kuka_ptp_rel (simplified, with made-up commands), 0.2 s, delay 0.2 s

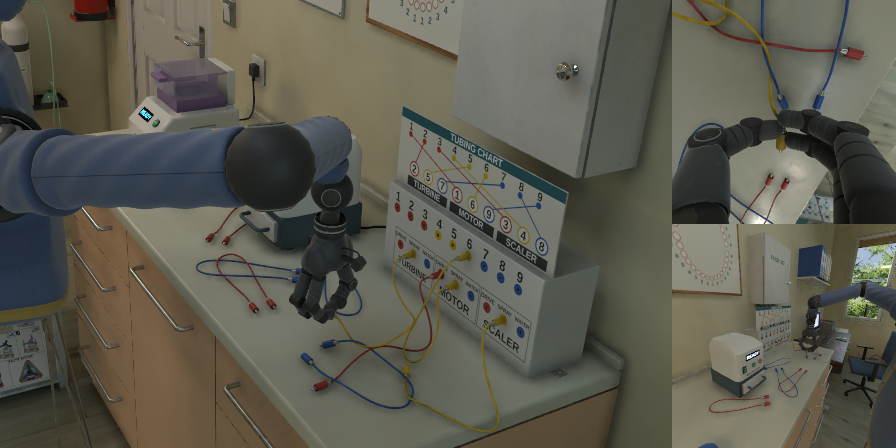R joints 119 53 -122 123 -73 9 -48, 628 -317 974, 0 1 -100, -90 -43 0, 0, tips 0 -13 159, 15 2 159, -15 12 161. Torso joints 686. Base. Camera 79 -1747 1909, 33 84 -44, 94 -34 5

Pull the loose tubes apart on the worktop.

; hold
